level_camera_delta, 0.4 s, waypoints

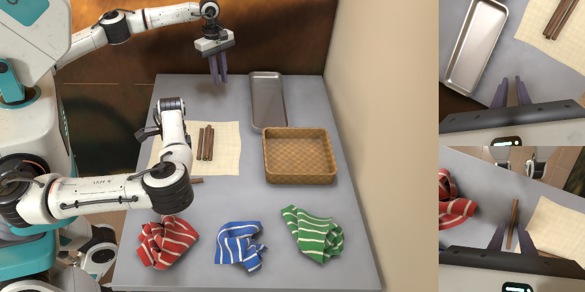R -120 920 834, 0 100 0, -16 0 99, 34. L 5 857 1247, 14 98 -11, -82 5 -57, 21. Base. Camera 938, 0 68 73, 100 0 0

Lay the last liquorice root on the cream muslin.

R500500500500500500496 L500500500
